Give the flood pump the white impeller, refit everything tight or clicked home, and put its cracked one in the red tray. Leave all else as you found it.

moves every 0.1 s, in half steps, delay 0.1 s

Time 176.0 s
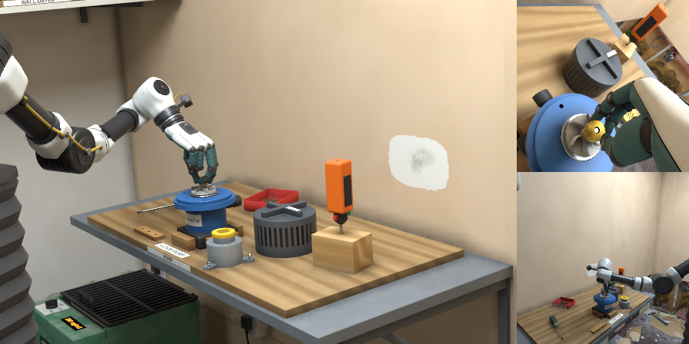C514 R460619730501600499586498448002t504541620i525562626m505554622r490543557l478541551e396585677

R498494505502386501500t511481504i499508500m501515503r500499506
R499496502500380500500t511487502m500507501r500500504
R498498499500380500500t503497501i500502500m500501500r500500502l500500502
R497496497503382499500t500501500
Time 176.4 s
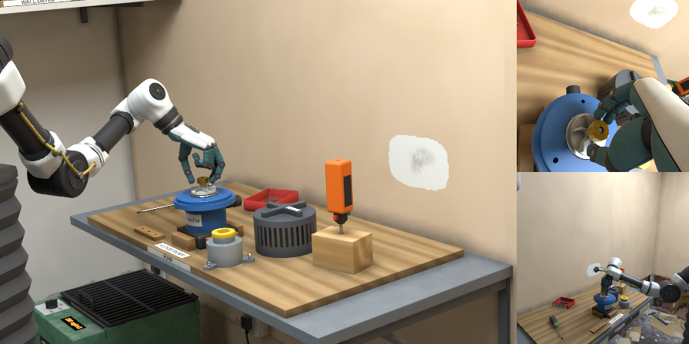C514 R460619732499600499597501525036t517521624i524571625m506572625r490540565l479539558e394599662

R497496497503382499500t498503500m500498500r500500501
R497496497502380501500i500499500m500499500
R498496499500378500500
R498496499500378500500
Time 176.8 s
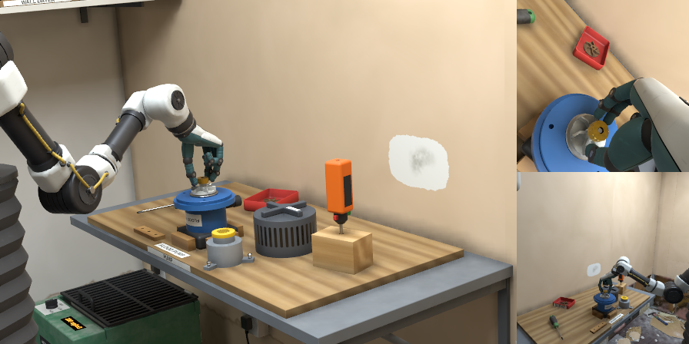C514 R460618731500600500558500582032t515523625i524570626m506570625r490540566l479539559e403601653

R498496499501380503500
R497496497501380503500
R497496497501384503500
R498494499501388503500t500505500i500495500m500495500
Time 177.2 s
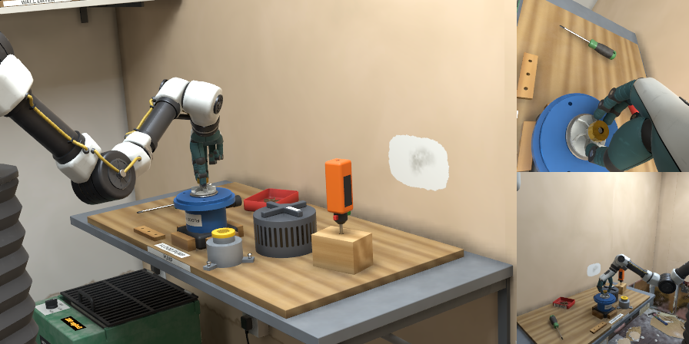C514 R460619731501600499468501595032t515523625i524570626m506570625r490540566l479539559e423590652

R498494499501402503500
R496494498502420501500t500505500i500494500m500495500
R496496498500430500500t500505500i500494500m500495500
R496496498500444500500t500505500i500494500m500494500
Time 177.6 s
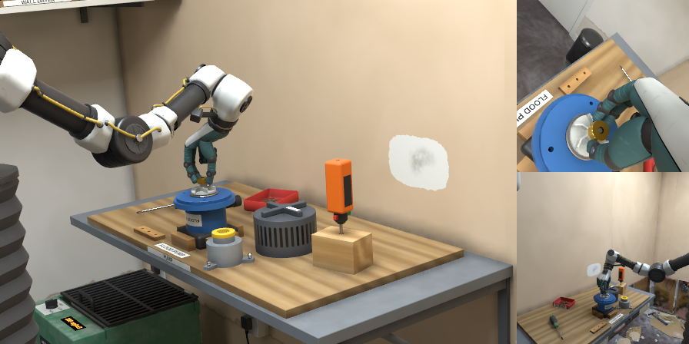C514 R460619731500600500418500557022t515528625i524564626m506565626r490540566l479539559e427575666

R496494498500466500500t499500500i500498500m500499500
Rt499509497i499495498m500497498r500500499l500500499
R497496497t500521493i498490496m500492496r500500497l500500497
Rt501529488i497486494m499487494l501500497
